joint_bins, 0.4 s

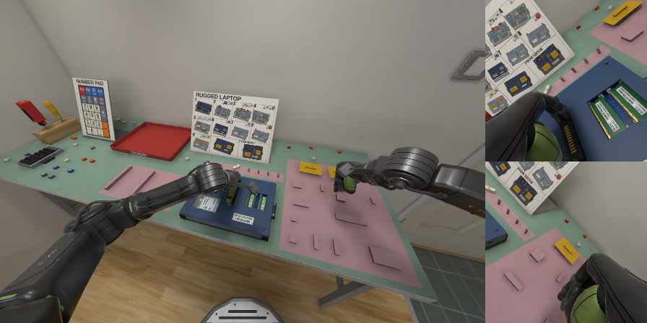R joints 86 79 -85 128 -120 68 -124, 428 -304 909, 0 1 -100, 100 -1 0, 0, tips 21 44 80, 17 46 124, 6 43 75, -10 41 66, -23 39 59. L joints 56 27 -66 113 32 -87 57, 467 33 831, 1 0 -100, -97 26 -1, 62, tips 14 -4 124, 23 -81 125, 6 -81 125, -10 -43 56, -22 -42 51. Torso joints 346. Base. Head 0 42. Camera 101 -1 1322, 74 0 -67, 0 -100 0

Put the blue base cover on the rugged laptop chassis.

128 128 128 128 128 128 128 0 128 128 128 128 128 128 128 128 128 128 128 128 128 128 128 128 129 130 131 128 126 128 193 126 161 132 129 109 130 128 111 131 128 128 128 128 128 128 128 128 128 128 128 128
